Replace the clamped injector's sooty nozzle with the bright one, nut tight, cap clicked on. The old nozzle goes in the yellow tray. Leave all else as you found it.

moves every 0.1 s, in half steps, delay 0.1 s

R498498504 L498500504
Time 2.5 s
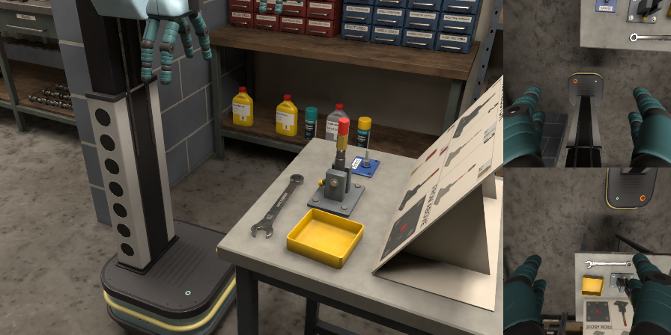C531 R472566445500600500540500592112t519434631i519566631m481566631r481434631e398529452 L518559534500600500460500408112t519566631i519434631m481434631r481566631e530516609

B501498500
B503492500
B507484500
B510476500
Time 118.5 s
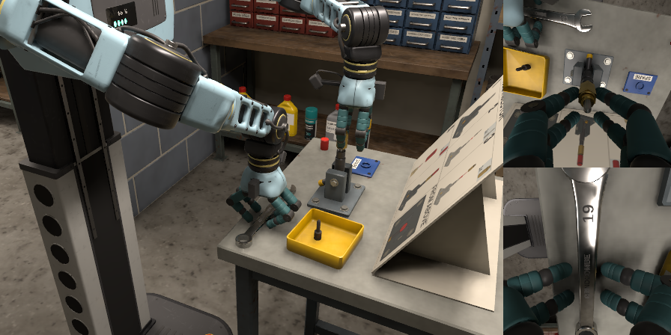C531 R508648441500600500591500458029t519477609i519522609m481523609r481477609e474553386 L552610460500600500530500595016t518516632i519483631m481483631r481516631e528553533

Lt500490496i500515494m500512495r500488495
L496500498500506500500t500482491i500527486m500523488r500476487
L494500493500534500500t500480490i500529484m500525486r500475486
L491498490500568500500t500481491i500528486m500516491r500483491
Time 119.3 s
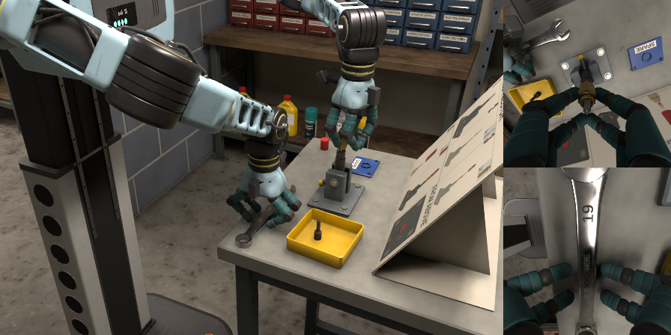C531 R508648441500600500591500458029t519477609i519522609m481523609r481477609e474553386 L550610458500600500580500560013t519514631i519485631m481494627r481505627e529552531

L474498496500648500500t500486494i500522490m500510495r500490495
L474498500500648500500t500487495i500521491m500509496r500491496
L474498507500648500500i500520491m500508496r500492496
Rm500499500 L477498510500648500500t500488495i500519492
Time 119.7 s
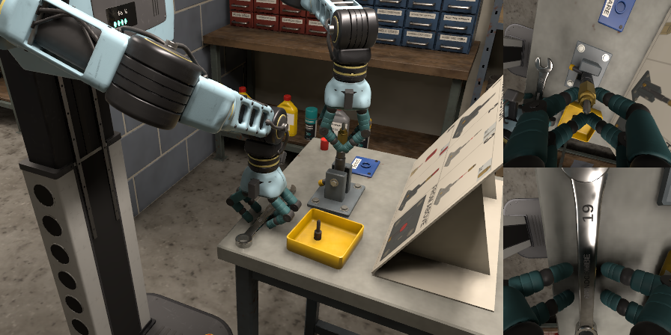C531 R508648441500600500591500458028t519478609i519522609m481523609r481477609e474553386 L546610457500600500598500478013t519514631i519485631m481494628r481505628e529550531

L479498515500648500500m500507496r500493496
L482498518500648500500t500490497i500516494m500505498r500495498
Rt500499500 L487498523500648500500t500489496i500517493r500495497e501480518
L493498523500648500500i500518493m500506497r500494497
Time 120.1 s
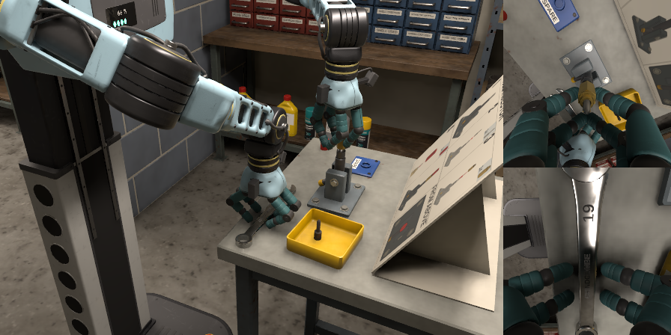C531 R508648441500600500591500458028t519478609i519522609m481522609r481477609e474553386 L543610459500600500546500411014t519514631i519485631m481494628r481506628e529548534

Rm500501500 L498500525500648500500i500517493m500506497
L503500525500648500500
L508500523500648500500t500490496i500516494m500504498r500496498
L511500520500648500500t500491497i500514495m500503499r500497499
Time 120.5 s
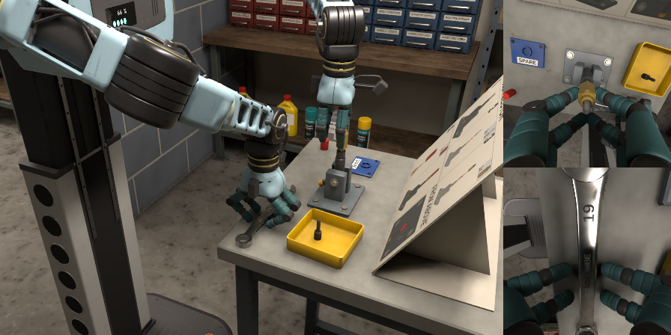C531 R508648441500600500591500458029t519477609i519522609m481523609r481477609e474553386 L543610463500600500462500407014t519514631i519485631m481494628r481506628e529545537

L517500516500646500500
L519500512500646500500i500515494r500496498
L521500506500648500500t500492497i500513495m500502499r500497499
L523500501500648500500r500498499
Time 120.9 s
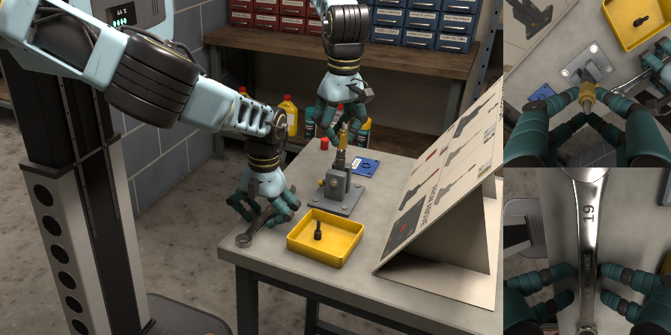C531 R508648441500600500591500458029t519477609i519522609m481523609r481477609e474553386 L546610466500600500405500468014t519515631i519485631m481493628r481506628e529544539

L523500496500648500500
L521500491500644500500
L515500489500628500500t500491497i500514495m500503499r500497499
L512500487500606500500t500490496i500514494m500504498r500496498e505490483
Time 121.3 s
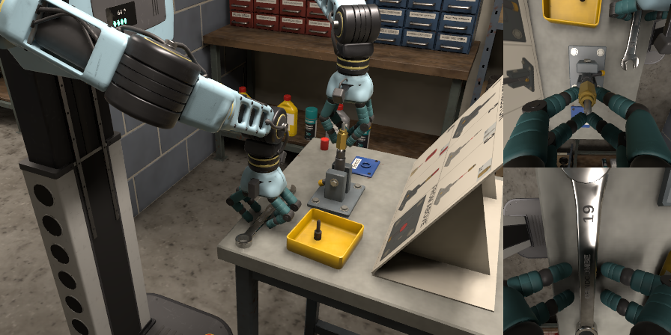C531 R508648441500600500591500458029t519477609i519522609m481523609r481477609e474553386 L550611466499600500414499551014t519515631i519485631m481493628r481506628e529543538

L506500491498568499500i500515494
hold
Lm500505498r500495498
L496498498501502498500t500489496i500517493m500506497r500494497
